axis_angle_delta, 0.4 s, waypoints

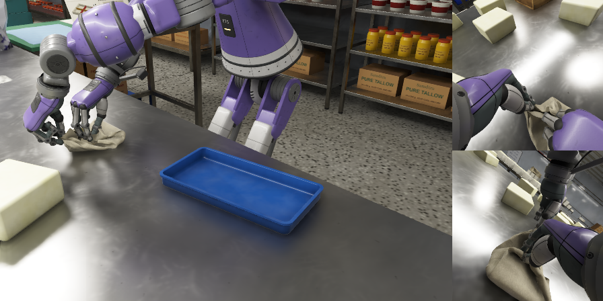R 536 18 27, 18 3 -98, 97 16 18, 2, tips 15 39 124, 24 56 126, 6 56 126, -10 41 61. L 616 23 48, -44 -14 -89, -86 36 36, 0, tips 16 -40 125, 23 -46 124, 6 -50 127, -10 -43 56. Base. Camera 944 931 466, -62 -64 -46, -72 69 0

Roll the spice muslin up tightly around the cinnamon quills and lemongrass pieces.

right position: 0.7 0.1 0.6; gripper: 2.4; thumb: -0.1 -1.2 0.1; index: -0.1 1.1 0.0; middle: 0.0 1.1 -0.1; ring: 0.0 0.0 0.5
left thumb: 0.2 -2.2 -0.9; index: -0.3 0.6 -0.3; middle: -0.1 1.2 -0.7; ring: 0.0 0.0 0.1
